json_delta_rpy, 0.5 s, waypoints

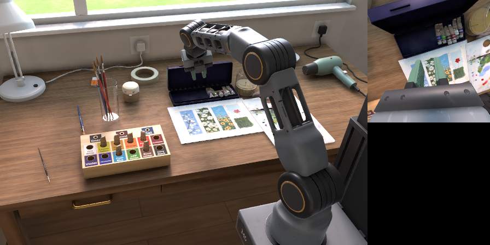R 156 -583 143, -21 -31 -93, -98 12 18, 25. Base. Camera 525 496 794, -23 -76 -61, -96 27 3

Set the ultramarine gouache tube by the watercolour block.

{"arm": {"position": {"x": -73.2, "y": -59.2, "z": -76.3}, "rotation": {"roll": 5.0, "pitch": 3.8, "yaw": -3.2}}}
